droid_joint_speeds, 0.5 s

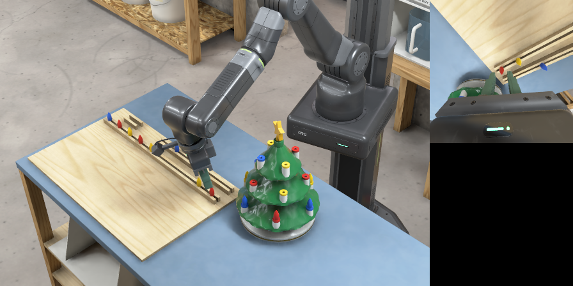R joints 11 49 64 7 76 -148, 605 -151 82, -14 14 -98, -71 -70 0, 26. Torso joints 479. Base. Camera 1756 582 1298, -67 -41 -63, -49 87 -4

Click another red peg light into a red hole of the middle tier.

[0.00, 0.02, 0.03, 0.00, -0.04, 0.00, 0.77, 0.000, 0.000, 0.000, 0.000]
